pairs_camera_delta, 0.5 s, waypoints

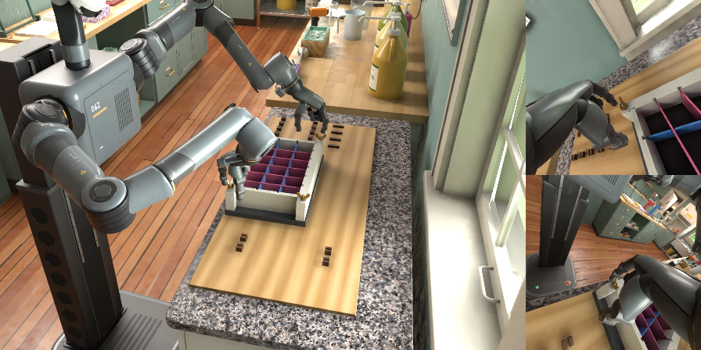R -77 31 1318, -1 83 56, -44 -51 74, 39, tips 17 9 124, 27 84 125, 6 44 75, -13 40 67. L 152 -150 1594, 0 83 56, -100 -2 3, 39, tips 17 -9 124, 27 -84 125, 6 -44 74, -13 -40 67. Base. Camera 874, 0 -84 -55

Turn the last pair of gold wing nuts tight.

R: position x=+5 y=-2 z=+18 rotation rx=+0.0 ry=+0.2 rz=+0.1 grip=+1 thumb thumb_x=+0 thumb_y=+0 thumb_z=+0 index index_x=+1 index_y=+0 index_z=+0 middle middle_x=+0 middle_y=+0 middle_z=+0 ring ring_x=+0 ring_y=+0 ring_z=-1 | L: position x=+2 y=+17 z=-9 rotation rx=+0.0 ry=+0.1 rz=+0.1 thumb thumb_x=+0 thumb_y=+0 thumb_z=+0 index index_x=+0 index_y=+0 index_z=+0 middle middle_x=+0 middle_y=+0 middle_z=+0 ring ring_x=+0 ring_y=+0 ring_z=+0 | base forward=+0 left=+0 turn_left=+0.0
